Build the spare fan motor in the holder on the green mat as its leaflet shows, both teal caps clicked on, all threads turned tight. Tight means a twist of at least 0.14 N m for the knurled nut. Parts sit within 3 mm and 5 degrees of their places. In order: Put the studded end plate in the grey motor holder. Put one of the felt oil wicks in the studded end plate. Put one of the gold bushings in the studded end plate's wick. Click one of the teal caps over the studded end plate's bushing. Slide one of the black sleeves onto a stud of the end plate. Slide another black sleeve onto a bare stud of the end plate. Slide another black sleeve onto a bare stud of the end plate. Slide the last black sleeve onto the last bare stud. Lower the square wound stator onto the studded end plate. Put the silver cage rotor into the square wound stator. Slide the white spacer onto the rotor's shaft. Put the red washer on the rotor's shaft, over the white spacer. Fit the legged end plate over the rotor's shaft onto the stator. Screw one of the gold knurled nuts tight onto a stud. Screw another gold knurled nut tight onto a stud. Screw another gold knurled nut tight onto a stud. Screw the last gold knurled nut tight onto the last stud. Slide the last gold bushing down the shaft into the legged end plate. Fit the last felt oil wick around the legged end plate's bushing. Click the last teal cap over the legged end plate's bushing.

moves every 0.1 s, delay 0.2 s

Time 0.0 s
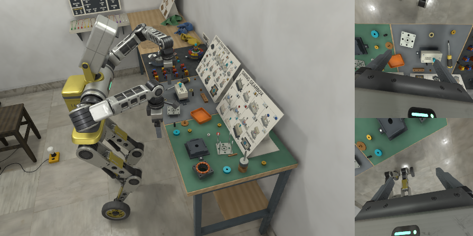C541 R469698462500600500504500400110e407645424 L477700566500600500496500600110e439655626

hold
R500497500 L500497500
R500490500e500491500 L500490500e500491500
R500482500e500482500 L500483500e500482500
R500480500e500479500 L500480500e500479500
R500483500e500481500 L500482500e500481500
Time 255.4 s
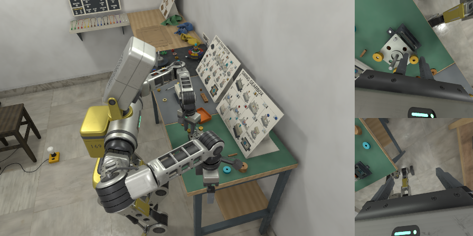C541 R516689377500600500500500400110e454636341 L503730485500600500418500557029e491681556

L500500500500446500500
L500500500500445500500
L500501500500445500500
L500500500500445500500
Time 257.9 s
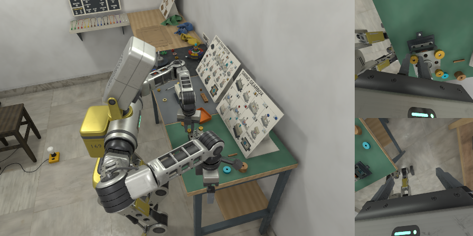C541 R516689377500600500500500400110e454636341 L503730485500600500598500480020e491680556

L500500500500534500500e500499501
L500500500500546500500
L500500500500552500500
L500500500500554500500
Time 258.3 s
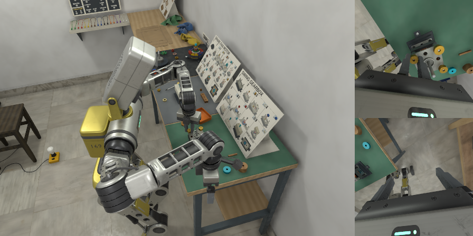C541 R516689377500600500500500400110e454636341 L503730485500600500589500454020e491680556

L500500500500555500500e500498501
L500500500500555500500
L500500500500555500500
L500500500500555500500
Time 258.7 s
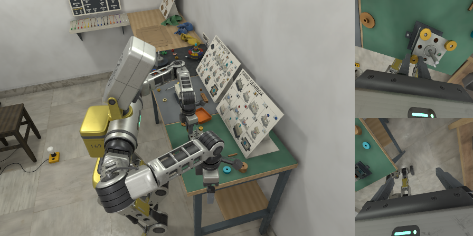C541 R516689377500600500500500400110e454636341 L503730485500600500528500404020e491680556

L500500500500555500500
L500500500500555500500
L500500500500555500500
L500500500500555500500e500498500
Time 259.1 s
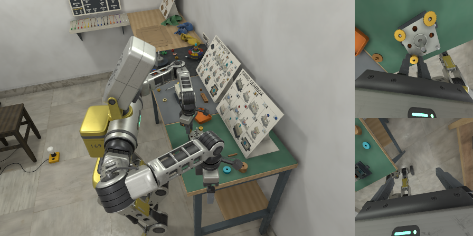C541 R516689377500600500500500400110e454636341 L503730485500600500447500415020e491681556

L500500500500555500500
L500500500500555500500
L500500500500555500500
L500500500500555500500
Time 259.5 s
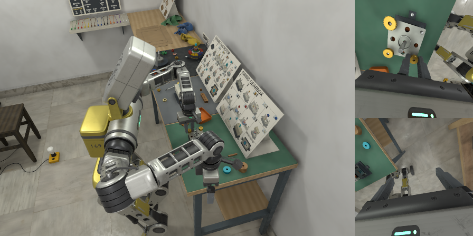C541 R516689377500600500500500400110e454636341 L503730485500600500401500483020e491681556

L500500500500555500500
L500501500500555500500e500498500
L500501500500555500500
L500501500500555500500
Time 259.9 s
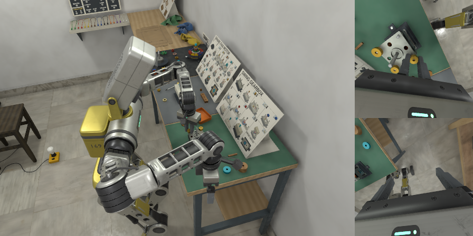C541 R516689377500600500500500400110e454636341 L503730485500600500421500562020e491682556

L500501500500555500500
L500501500500555500500
L500501500500555500500
L500501500500555500500e500500500
